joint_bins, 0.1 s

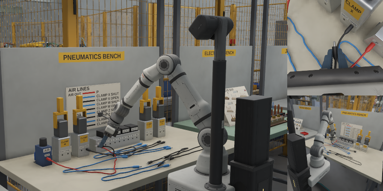R joints -17 30 108 44 22 -70, 621 235 83, 33 37 -87, 75 -66 1, 12. Torso joints 479. Base. Camera -955 1321 633, 74 -65 -15, -66 -75 0

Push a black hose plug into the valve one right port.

131 126 130 118 124 148 0 128 128 128 128
